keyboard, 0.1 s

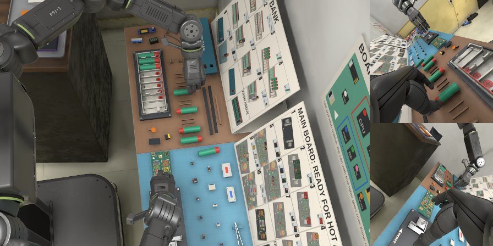R -58 1205 311, 0 100 0, -7 0 100, 81, tips 13 -10 103, 18 89 104, 3 90 105, -11 90 102, -24 88 86. L 29 1243 669, 0 100 0, -13 0 99, 15, tips 12 -20 104, 12 -59 105, 5 -36 63, -9 -34 55, -18 -33 50. Base. Camera 2140, 1 92 40, 100 -1 0

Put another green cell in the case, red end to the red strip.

L> a7 f1 x1
